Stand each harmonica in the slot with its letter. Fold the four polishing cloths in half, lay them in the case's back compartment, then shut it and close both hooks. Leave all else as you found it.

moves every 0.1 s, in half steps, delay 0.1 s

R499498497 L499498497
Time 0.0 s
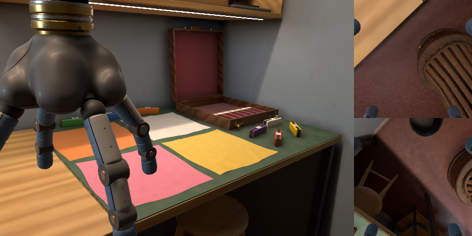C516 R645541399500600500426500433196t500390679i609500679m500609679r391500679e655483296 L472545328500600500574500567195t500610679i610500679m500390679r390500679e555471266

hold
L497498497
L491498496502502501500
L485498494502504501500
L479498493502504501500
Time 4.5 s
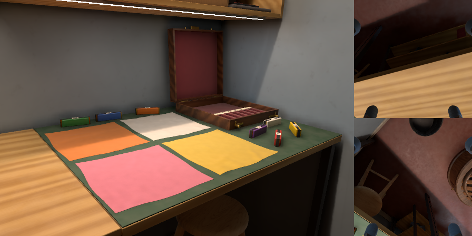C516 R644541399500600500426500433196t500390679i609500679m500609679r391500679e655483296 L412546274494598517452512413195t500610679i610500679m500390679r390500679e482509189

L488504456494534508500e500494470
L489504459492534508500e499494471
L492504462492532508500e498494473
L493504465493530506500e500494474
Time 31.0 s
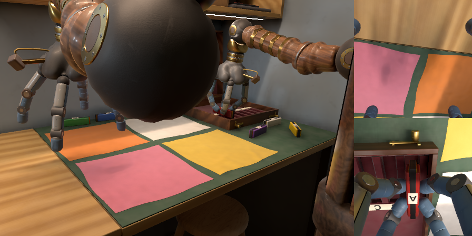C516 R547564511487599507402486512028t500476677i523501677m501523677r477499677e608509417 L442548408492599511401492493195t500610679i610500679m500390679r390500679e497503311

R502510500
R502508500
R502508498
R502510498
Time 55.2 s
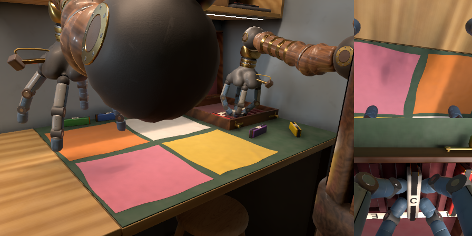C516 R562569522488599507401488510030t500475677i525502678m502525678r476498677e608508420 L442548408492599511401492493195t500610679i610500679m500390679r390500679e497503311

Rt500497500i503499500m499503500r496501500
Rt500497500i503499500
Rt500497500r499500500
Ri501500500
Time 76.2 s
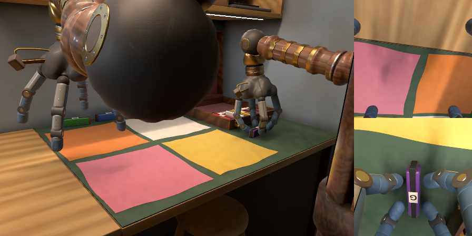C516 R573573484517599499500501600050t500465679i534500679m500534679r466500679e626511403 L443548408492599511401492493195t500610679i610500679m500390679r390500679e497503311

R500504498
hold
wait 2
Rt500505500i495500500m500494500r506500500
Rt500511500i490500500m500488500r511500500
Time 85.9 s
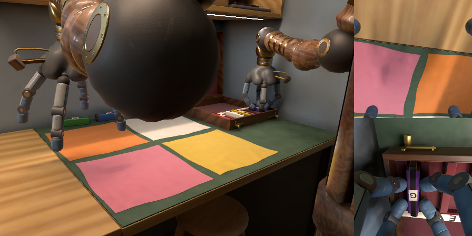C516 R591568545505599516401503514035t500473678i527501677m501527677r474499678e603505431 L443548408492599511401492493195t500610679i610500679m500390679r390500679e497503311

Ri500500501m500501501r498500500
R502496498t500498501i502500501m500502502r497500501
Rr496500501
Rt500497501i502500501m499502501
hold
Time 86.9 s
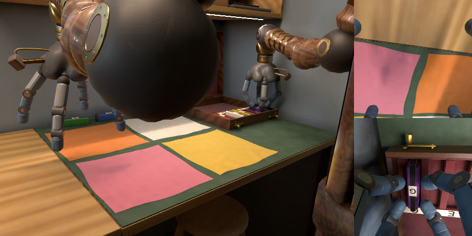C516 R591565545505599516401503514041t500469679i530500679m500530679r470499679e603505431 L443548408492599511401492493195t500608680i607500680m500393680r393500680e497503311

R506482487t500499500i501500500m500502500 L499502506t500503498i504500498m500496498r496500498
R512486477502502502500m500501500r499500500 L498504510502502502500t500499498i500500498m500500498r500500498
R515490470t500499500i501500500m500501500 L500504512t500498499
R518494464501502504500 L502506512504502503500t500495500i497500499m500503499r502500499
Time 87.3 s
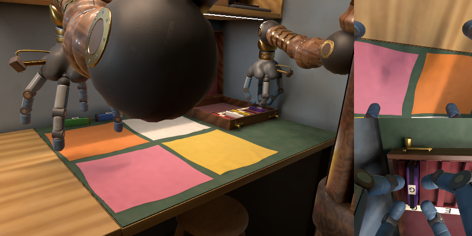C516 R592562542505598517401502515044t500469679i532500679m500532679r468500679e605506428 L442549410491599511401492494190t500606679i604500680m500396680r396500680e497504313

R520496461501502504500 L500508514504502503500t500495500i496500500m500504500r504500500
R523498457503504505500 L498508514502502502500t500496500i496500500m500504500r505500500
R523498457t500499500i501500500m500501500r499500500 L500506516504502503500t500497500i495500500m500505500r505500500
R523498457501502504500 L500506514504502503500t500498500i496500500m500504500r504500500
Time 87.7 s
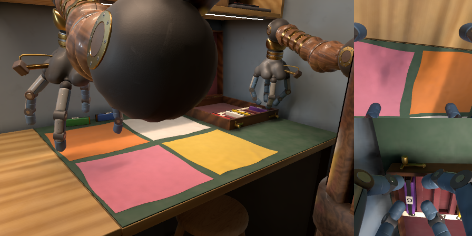C516 R596561534503598519401500517045t500468679i532500679m500532679r468500679e613509419 L442551413490599513401491495179t500599679i599500679m500401679r401500679e497504314

R523498457501502504500t500499500m500501500 L498508512504502503500t500498500i495500500m500505500r505500500
R523500457501504504500 L498508514504502503500t500498500
R521498457503504505500t500499500i501500500m500501500r499500500 L500506514504502503500t500497500i495500500m500505500r505500500
R521498457503502505500t500499500m500501500 L500506516504502503500t500497500
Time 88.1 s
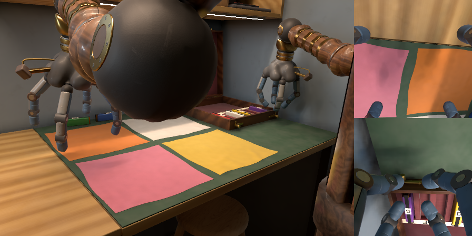C516 R601561524501598520402497519047t500467679i533500679m500533679r467500679e623510410 L441553417489598516401489496170t500596679i594500679m500406679r406500679e497505316

R523498459501502504500r499500500 L500508516503504505500t500497500i495500500m500505500r505500500
R522500461501502504500 L500508514t500497500i496500500m500504500
R518500460501504504500t500498500i502500500m500502500r498500500e548494465 L498508514504502503500t500496500i495500500m500505500r505500500
R516500462502504502500 L498506516t500496500i496500500m500504500r504500500
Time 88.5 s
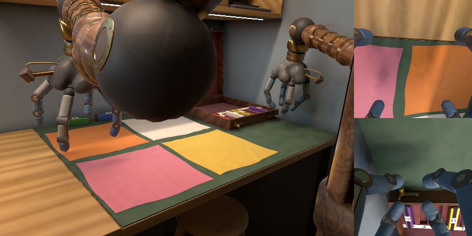C516 R605560515498597523402493521048t500466679i534500679m500534679r466500679e633510400 L441555421487598518401487498161t500592679i589500679m500411679r411500679e497505317

R513500466502502502500i502500500m500502500r498500500 L500506514504502503500t500496500i495500500m500505500r505500500
R513500468501502504500 L502508514504502503500t500496500i496500500m500504500r504500500
R513500466501502504500t500499500i502500500m500502500r498500500 L500510514504502501500t500493500i495500500m500505500r505500500
R513500466502502502500i501500500m500501500 L500508514504502501500t500496500i496500500m500504500r504500500
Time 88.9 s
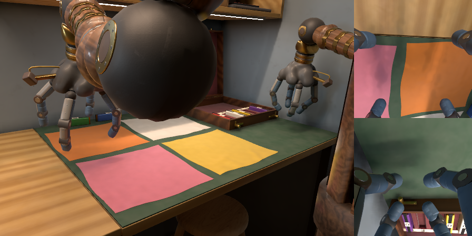C516 R608561508497597524403491523052t500464679i536500679m500536679r464500679e643508393 L440557424486597520401486499151t500587679i583500679m500417679r417500679e497505319

R513502468502504502500t500498500i502500500m500502500 L500506514504502503500t500497500i495500500m500505500r505500500
R511502467i501500500m500501500 L500508514504502503500t500498500i496500500m500504500r504500500
R511502467501502504500i501500500m500501500r499500500 L500508514504502501500t500496500i495500500m500505500r505500500
R511500467501504504500t500499500i501500500m500501500 L500508514504502501500t500496500i496500500m500504500r504500500
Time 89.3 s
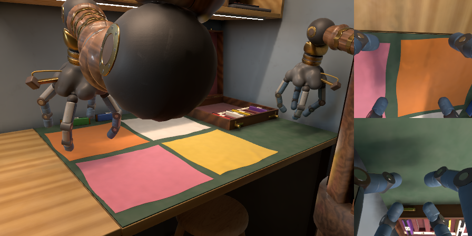C516 R611561500496597526404489525056t500462679i538500679m500538679r463500679e650506386 L440559428485596523401485501141t500582679i578500679m500422679r422500679e497506320

R513502468t500499500i502500500m500502500r498500500 L500508514504502503500t500492500i495500500m500505500r505500500
R511502469502502502500t500499500 L500508516504500503500t500496500i496500500m500504500r504500500
R510500471502502502500t500499500 L500506514504500503500t500497500i495500500m500505500r505500500
R510500473502502502500t500499500 L500504510504502501500t500496500
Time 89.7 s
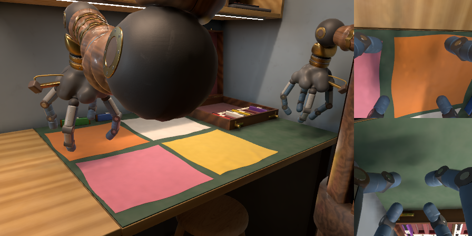C516 R613561494494596527405487527058t500461679i539500679m500539679r461500679e656503378 L439561432485595526401484501128t500575679i573500679m500427679r427500679e498506322

R507500481 L501504506i498500500m500502500r502500500
R506500489 L499502504t500499500i497500500m500503500r503500500
R503500494 L500500500502500502500t500493499i488500499m500512499r512500499
Lt500498500i500500501m500500501r500500501
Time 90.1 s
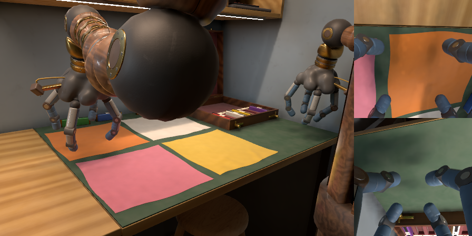C516 R614562489494596528405486528060t500460679i540500679m500540679r461500679e659501374 L439562434485595527401484502122t500571679i570500679m500430679r430500679e498507323

L500500498500500500500i503500500m500497500r497500500
hold
hold
hold
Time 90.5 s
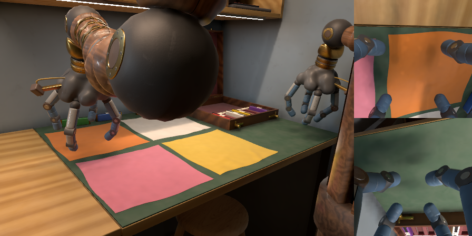C516 R614562489494596528405486528060t500460679i540500679m500540679r461500679e659501374 L439562434484595528401483502118t500569679i569500679m500431679r431500679e498507323

hold
L502496498
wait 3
R500498498
Re500510502 Le498510502
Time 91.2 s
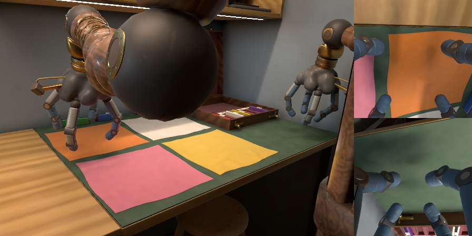C516 R614562489494596528405486528060t500460679i540500679m500540679r461500679e659501374 L439562434484595528401483502119t500569679i569500679m500431679r431500679e498507323

R500498498e500520502 Le500518502
Re497526504 L500496498e501526504
Re497530504 Le501530506
R502498500e497536506 Le503534509
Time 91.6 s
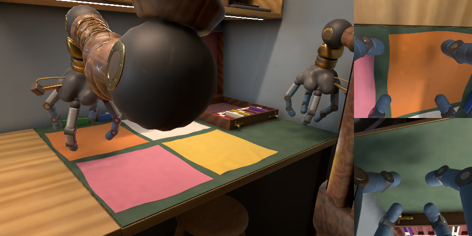C516 R614562489494596528405486528060t500460679i540500679m500540679r461500679e659504374 L439562434484595528401483502119t500569679i569500679m500431679r431500679e498510323

Re495540507 Le504540513
Re493542507 Le504542515
Re493544507 Le504542515
R500498498e493544509 Le505544517
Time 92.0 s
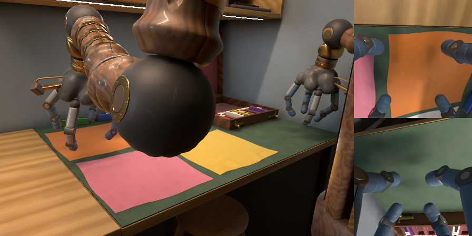C516 R614561489494596528405486528060t500460679i540500679m500540679r461500679e658513375 L439562434484595528401483502119t500569679i569500679m500431679r431500679e498518325

Re492546511 Le505544519
Re492542511 Le505542519
R500500498e492538511 L502500500e507536519
Re493532509 Le505530517
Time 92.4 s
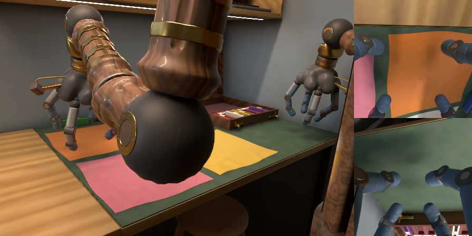C516 R614561489494596528405486528060t500460679i540500679m500540679r461500679e657522377 L439562434484595528401483502119t500569679i569500679m500431679r431500679e499528329

Re493526509 Le504524515
hold
Re497510504 Le503510507
R500502498
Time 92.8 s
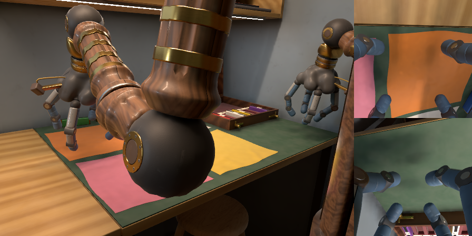C516 R614561489494596528405486528060t500460679i540500679m500540679r461500679e656528378 L439562434484595528401483502119t500569679i569500679m500431679r431500679e500533331

hold
hold
R502500498
hold
L500500500
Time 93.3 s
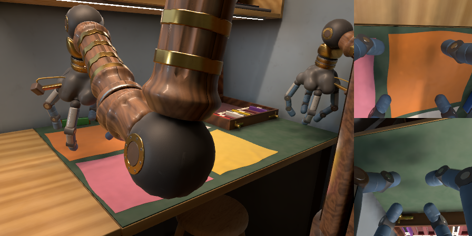C516 R614562489494596528405486528060t500460679i540500679m500540679r461500679e655528379 L439562434484595528401483502119t500569679i569500679m500431679r431500679e500534332

L500500502
L497500506500502500500t500499500i499500500m500501500r501500500
L494500513
L490498523500504502500
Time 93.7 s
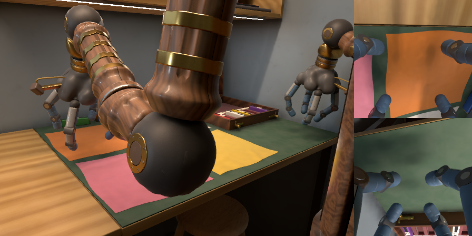C516 R614562489494596528405486528060t500460679i540500679m500540679r461500679e655528379 L439562435485595528401483503119t500569679i569500679m500431679r431500679e501534333

L488498528500504502500t500492499i488500499m500512499r512500499
L487500534500504502500t500498500i498500500m500502500r502500500
L484500538500506502500t500498500i498500500m500502500r502500500
L484498540500506502500t500490498i487500498m500513498r513500498
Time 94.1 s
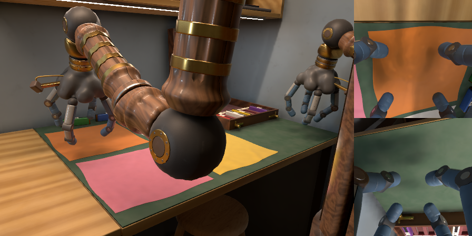C516 R614562489494596528405486528060t500460679i540500679m500540679r461500679e655528379 L436562443485595528402483507109t500565679i564500678m500436678r436500678e506535346

L484498538502506502500t500498500i498500500m500502500r502500500
L484500538502506502500t500496501i496500501m500504501r504500501
L482500538499506504500t500495500i494500500m500506500r506500500
L482498538499504504500t500498500i499500500m500501500r501500500
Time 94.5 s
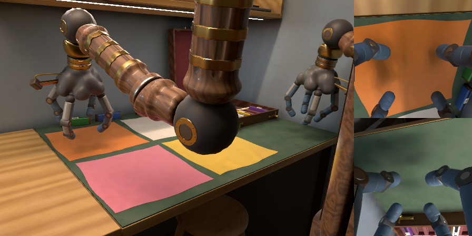C516 R615562489494596528405486528060t500460679i540500679m500540679r461500679e656528378 L432563452487595529402482512099t500560679i559500679m500441679r441500679e514534366

L482498538500504502500t500498500i498500500m500502500r502500500
L484498540500506502500t500491498i488500497m500512497r512500497e510480564
L484498540500506502500t500498500i499500500m500501500r501500500e505480559
L482498538502506502500t500496501i497500501m500503501r503500501e500482551
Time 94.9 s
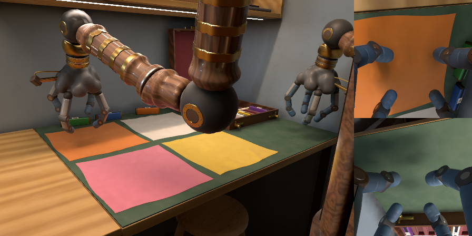C516 R614562489494596528405486528060t500460679i540500679m500540679r461500679e656528378 L428562461487595529403482516082t500552678i550500677m500450677r450500677e517530381

L480498537502506502500t500498500i497500500m500503500r503500500
L482498538499506504500t500489497i484500496m500516496r516500496
L484498538499506504500t500497501i498500501m500502501r502500501
L484500538502506502500t500498501i499500502m500501502r501500502
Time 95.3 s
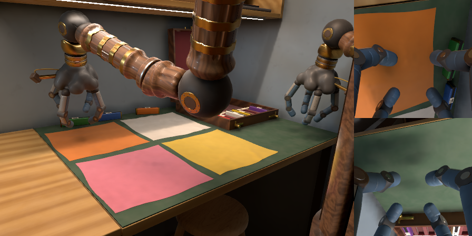C516 R615562489494596528405486528060t500460679i540500679m500540679r461500679e656528378 L424563470487595529404480521068t500546677i542500676m500458676r458500676e516525392

L484500538502506500500t500502501i504500502m500496502r496500502
L482498536500504502500t500492498i488500497m500512497r512500497e492478541
L482498538500504502500t500498500i498500500m500502500r502500500e486480536
L484500540t500497501i497500501m500503501r503500501e480482527
